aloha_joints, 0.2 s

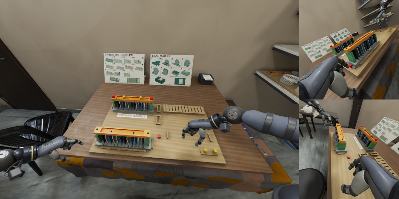R joints 60 87 -82 121 110 -42 -17, 368 -265 926, -28 27 -92, 74 67 -3, 33, tips 15 13 125, 15 80 126, 6 43 75, -10 40 66, -21 39 60. L joints 3 78 -29 101 138 -38 -66, 435 315 882, 2 -43 -90, -69 65 -33, 47, tips 15 -4 124, 15 -88 126, 6 -43 74, -10 -40 66, -22 -39 59. Torso joints 718. Base. Head -10 41. Camera 133 -15 1438, 74 -13 -66, -18 -98 0
[0.059, 1.354, -0.500, 1.759, 2.402, -0.671, -1.151, 0.48, 0.015, -0.004, 0.124, 0.015, -0.088, 0.126, 0.006, -0.043, 0.074, -0.010, -0.040, 0.066, -0.022, -0.039, 0.059, 1.048, 1.514, -1.427, 2.109, 1.925, -0.729, -0.298, 0.35, 0.015, 0.013, 0.125, 0.015, 0.080, 0.126, 0.006, 0.043, 0.075, -0.010, 0.040, 0.066, -0.021, 0.039, 0.060, 0.718, 0.000, 0.000, 0.000, -0.178, 0.721]

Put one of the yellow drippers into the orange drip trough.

[0.060, 1.355, -0.500, 1.760, 2.402, -0.671, -1.150, 0.49, 0.015, -0.004, 0.124, 0.015, -0.089, 0.125, 0.006, -0.044, 0.073, -0.010, -0.040, 0.066, -0.021, -0.039, 0.059, 1.003, 1.563, -1.425, 1.972, 2.183, -0.862, -0.717, 0.35, 0.015, 0.013, 0.125, 0.015, 0.080, 0.126, 0.006, 0.043, 0.075, -0.010, 0.040, 0.066, -0.021, 0.039, 0.059, 0.718, 0.000, 0.000, 0.000, -0.178, 0.721]
